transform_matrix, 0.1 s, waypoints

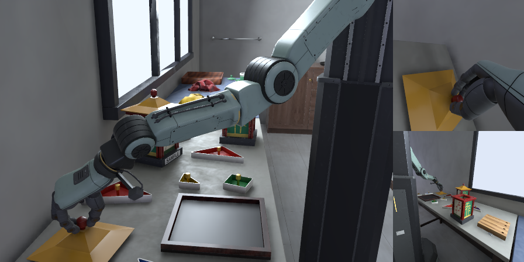R 618 -505 70, -29 -29 -91, 71 -70 0, 15, tips 19 36 149, 31 69 150, 9 71 150, -13 48 76. Base. Camera 1120 58 515, -84 -44 -30, -47 88 0
matrix: 0.640 0.713 -0.286 0.618 0.652 -0.701 -0.289 -0.505 -0.406 -0.002 -0.914 0.070; gripper: 0.015; thumb: 0.019 0.036 0.149; index: 0.031 0.069 0.150; middle: 0.009 0.071 0.150; ring: -0.013 0.048 0.076
base: 0.000 0.000 0.000

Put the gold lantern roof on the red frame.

matrix: 0.640 0.713 -0.288 0.618 0.652 -0.702 -0.287 -0.505 -0.407 -0.004 -0.914 0.071; gripper: 0.001; thumb: 0.021 0.055 0.143; index: 0.029 0.060 0.147; middle: 0.008 0.062 0.146; ring: -0.013 0.048 0.073
